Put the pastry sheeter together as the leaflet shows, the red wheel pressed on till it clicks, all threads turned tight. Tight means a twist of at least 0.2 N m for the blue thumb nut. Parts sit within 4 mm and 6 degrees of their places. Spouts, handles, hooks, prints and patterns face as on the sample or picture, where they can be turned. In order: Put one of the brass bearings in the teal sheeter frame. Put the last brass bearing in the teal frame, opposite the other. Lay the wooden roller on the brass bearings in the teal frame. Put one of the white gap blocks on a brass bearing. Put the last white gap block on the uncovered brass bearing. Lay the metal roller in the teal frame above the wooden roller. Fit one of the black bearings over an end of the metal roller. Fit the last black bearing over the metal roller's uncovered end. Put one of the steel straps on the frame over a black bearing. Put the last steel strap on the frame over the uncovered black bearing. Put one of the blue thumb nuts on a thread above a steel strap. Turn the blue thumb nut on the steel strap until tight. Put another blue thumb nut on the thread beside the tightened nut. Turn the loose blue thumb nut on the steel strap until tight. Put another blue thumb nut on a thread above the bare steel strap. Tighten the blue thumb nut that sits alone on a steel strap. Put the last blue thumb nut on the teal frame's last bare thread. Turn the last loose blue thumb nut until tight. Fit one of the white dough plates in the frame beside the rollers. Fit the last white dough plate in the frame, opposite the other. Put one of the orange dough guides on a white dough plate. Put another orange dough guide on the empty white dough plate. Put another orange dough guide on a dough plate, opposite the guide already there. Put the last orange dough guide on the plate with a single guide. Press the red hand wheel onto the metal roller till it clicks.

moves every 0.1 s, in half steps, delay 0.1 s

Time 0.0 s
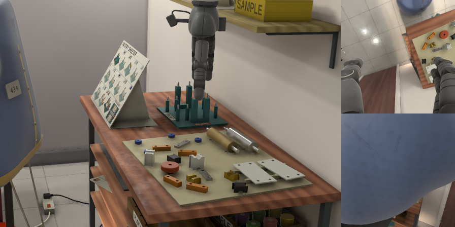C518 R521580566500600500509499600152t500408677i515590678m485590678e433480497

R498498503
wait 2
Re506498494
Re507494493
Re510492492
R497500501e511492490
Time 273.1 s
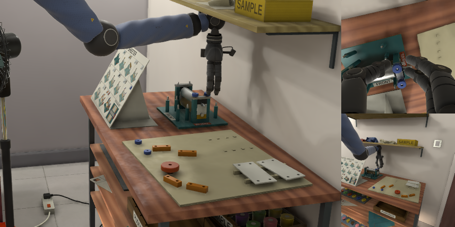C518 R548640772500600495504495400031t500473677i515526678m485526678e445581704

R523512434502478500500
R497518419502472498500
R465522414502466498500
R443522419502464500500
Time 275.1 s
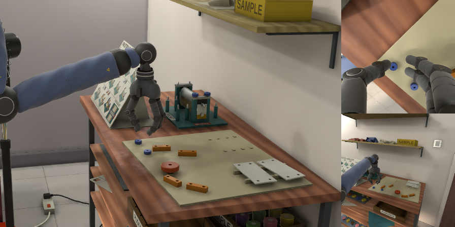C518 R482661709501600501591499459031t500473677i515526678m485526678e375623641

R481504490
R492500497500498500500
hold
hold
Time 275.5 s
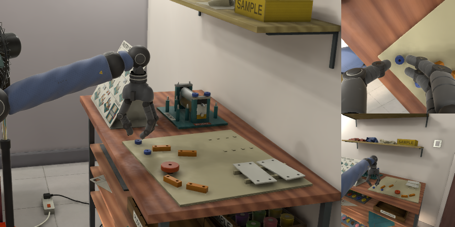C518 R478663706500600500594500465031t500473677i515526678m485526678e370623639

R498504500
R500514500
R500518500
R500520500
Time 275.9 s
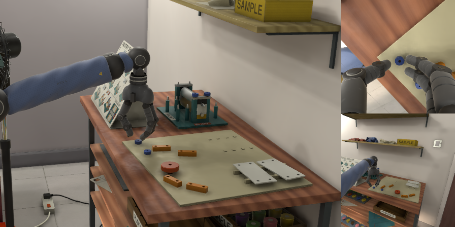C518 R478665706500600500594500465031t500473677i515526678m485526678e370623640

R498518500
R498514500
R498508500
hold
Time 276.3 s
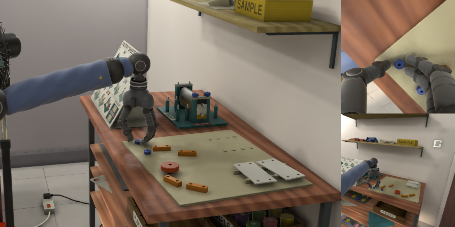C518 R478670706500600500594500465031t500473677i515526678m485526678e368623641

hold
Rt500505500i500494500m500495500
hold
Rt500505500m500495500
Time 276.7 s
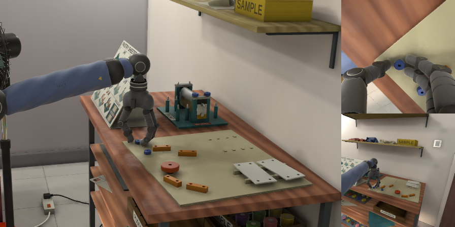C518 R478670706500600500594500465028t500475677i515525679m485524678e368623641

Rt500505500i500493500m500495500
Rt500505500i500493499m500495500
Rt500505500i500493499m500495500
Rt500500499i500493500m500500499
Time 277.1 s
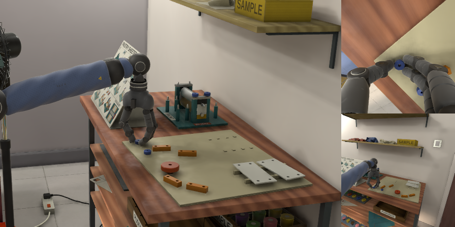C518 R478670706500600500594500465017t500480677i515519679m485520679e368623641

Rt500503499i500498499m500497499
Rt500507497i500496498m500494498
Rt500512496i500494497m500491497
Ri500493497
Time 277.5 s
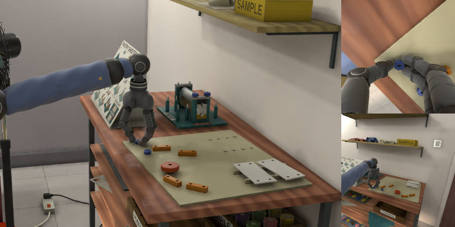C518 R478670706500600500594500465015t500480677i515517678m485519678e368623641

hold
Rt500509497
hold
hold
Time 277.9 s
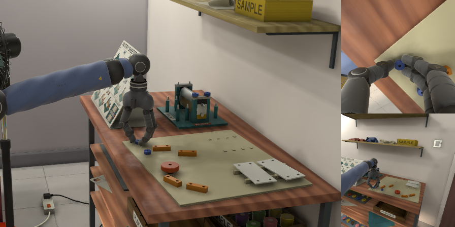C518 R478670706500600500594500465014t500481676i515517678m485519678e368623641

R498484500
R500472502500498500500
R508470515500494500500
R521474530500486500500
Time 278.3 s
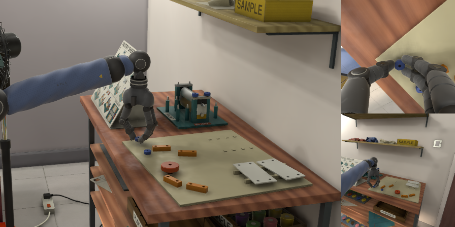C518 R479667707500600500594500466014t500481676i515517678m485519678e369623641

R534472552500476500500
R544468571500470498500
R553468582502466498500
R557470585502462498500
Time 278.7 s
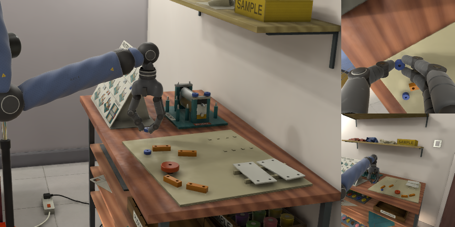C518 R487661719501600500599499484014t500481676i515517678m485519678e379622648

R559472589502462500500
R555476589500462500500
R547476588500462500500
R539474585502460500500
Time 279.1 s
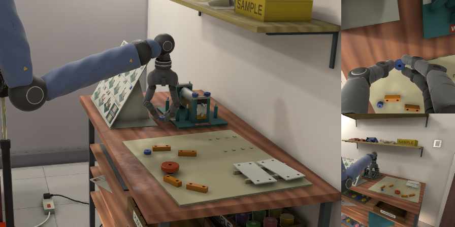C518 R499657738499600500599501512014t500481676i515517678m485519678e393619664

R533468586502460500500
R525466585502462498500
R519464587502462498500
R510468588502462498500
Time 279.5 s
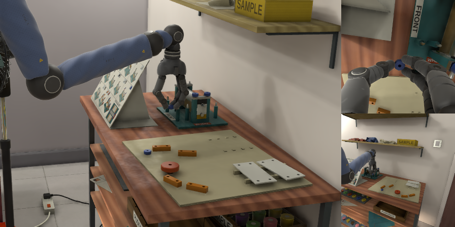C518 R507651757499600500591501541014t500481676i515517678m485519678e403614679

R507474585500464498500
R505480579500468498500
R507484567502474498500
R509484561502478498500
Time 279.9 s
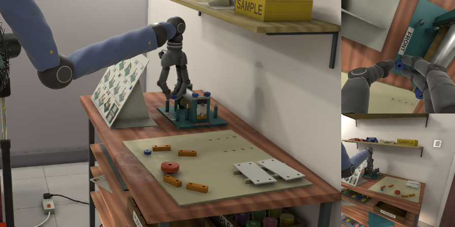C518 R509647775499600500578501562014t500481676i515517678m485519678e409608692

R516482570502476498500
R521478583500470500500
R519478583500470500500
R518478574502472498500
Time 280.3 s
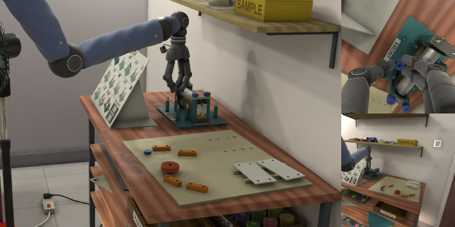C518 R513643791499600500564501577014t500481676i515517678m485519678e415601703

R515482562502476498500
R511482549500482500500
R508486539500486500500
R508488535502488498500
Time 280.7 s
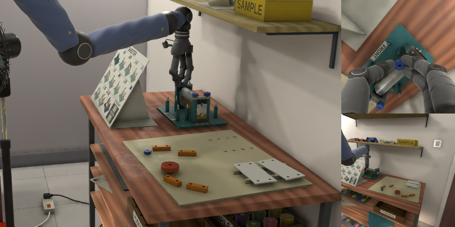C518 R516640804499600499551501586014t500481676i515517678m485519678e422592713

R507490531502488498500i500495498m500491497
R505488527502490500500
R502492516502494500500
hold
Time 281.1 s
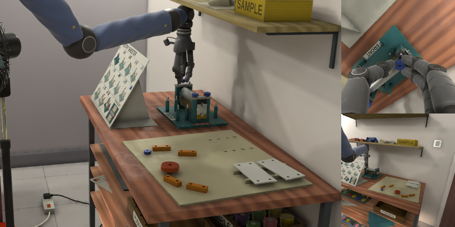C518 R518639810499600500544500590014t500482676i515516677m485519678e425588718

hold
R496496498
R494496499
R485496504
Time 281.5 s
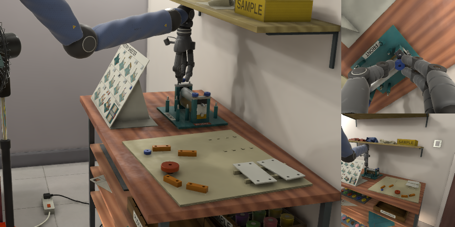C518 R518639810500600501544500590014t500482676i515516677m485519678e425587719

R479496508
R477496508
R481496506
R489498505
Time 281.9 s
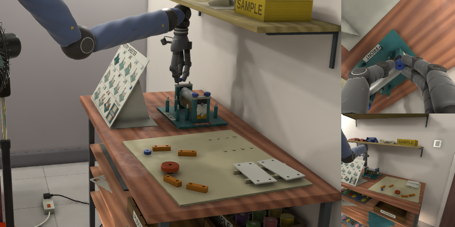C518 R515639812500600501544500590014t500482676i515516677m485519678e423588719

R496500502
R498502500
R496504500500502500500t500510496i500496499
R496504500500514500500
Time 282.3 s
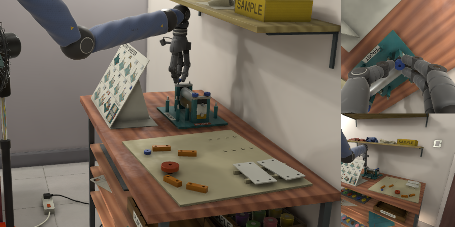C518 R514640812500600500544500590014t500482676i515516677m485519678e422589719

R496504500500530500500
R496504500500536500500
R496504500500542500500
R496500502500568498500
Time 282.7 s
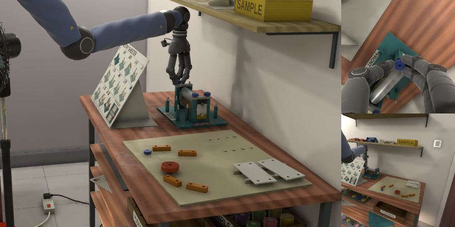C518 R514642813499600501562500579014t500482676i515517678m485519678e422589719

R496500502498596498500
R498500502498608500500
R498500502500612500500
R498500502500614500500
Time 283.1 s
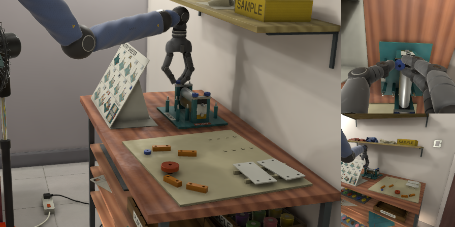C518 R514642813500600500598500521013t500482676i515516678m485519678e423588719

R500500502500612500500
R500500502500614500500
R500498502498614500500
R500500500498614500500
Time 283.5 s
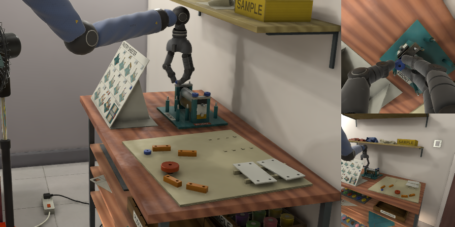C518 R514642814500600501581501441013t500482676i515516678m485519678e425585722

R500500500498604500500
R500498500500566500500
hold
R498498498498504498500
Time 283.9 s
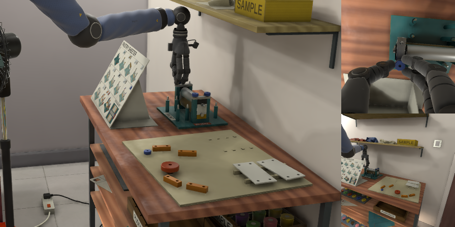C518 R514642814500600501533501406013t500482676i515517678m485519678e428579727

hold
R498498498500500500500
hold
hold
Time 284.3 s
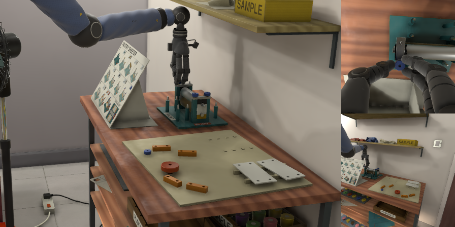C518 R514642814500600500533500405013t500482676i515516678m485519678e428579727

R496494500494498497500t500507497i500497499m500492497
R496490498490498497500t500502499i500499500m500497499
R496490498492500497500t500499500i500501500m500501500
R496490498498498498500t500498500i500502500m500502500
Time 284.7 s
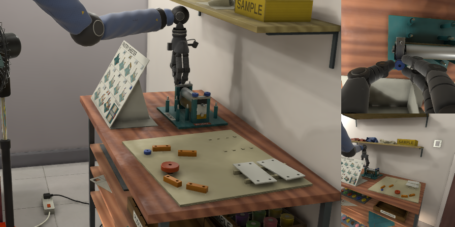C518 R514642814502600496533495406015t500481676i515517678m485519678e429578727

R494486497500484500500t500497500i500503500m500503500
R494482495500466500500t500497500i500503500m500503500
R496486496500436500500m500502500
R496492496500408500500t500498500i500503500
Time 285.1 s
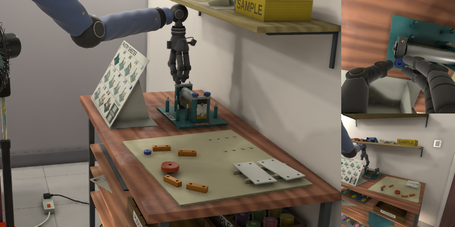C518 R514639814503600496549495413021t500478676i515520678m485523678e430579725

R496496498500394500500
R496496498500392500500
R496496496500394500500t500499500
R496496496502392500500
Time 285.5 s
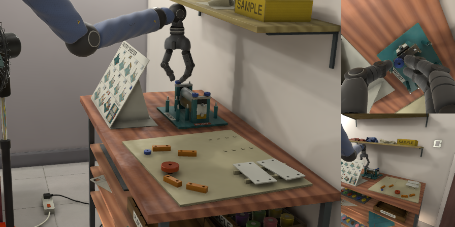C518 R514639814505600498596494473024t500476676i515523678m485523678e427586719

R496498496502394502500
R496496496500394500500
R498496496500392500500
R500498496500394500500
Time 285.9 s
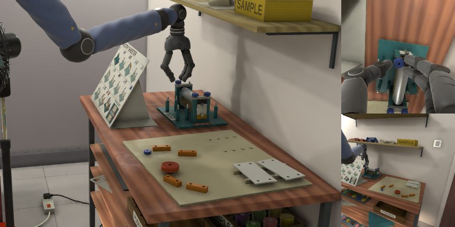C518 R514639813505600502586495550025t500476676i515523678m485523678e422590716

R500496496502394500500
R500496498500394500500
R500496498500392500500
R502496498500394502500
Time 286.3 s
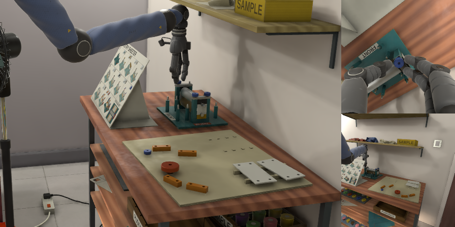C518 R514639813502600505524495597025t500476676i515523678m485523678e420591718

R500496498500394502500
R502496500500398500500
R500502500500422500500
R498510498500452500500
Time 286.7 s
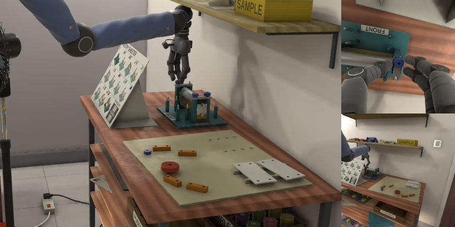C518 R515640813498600505451495587025t500476676i515523678m485523678e422587722

R498506498500476500500
hold
hold
Rt500504500i500496500m500496500
R496496500500500500500t500505500i500495500m500495500
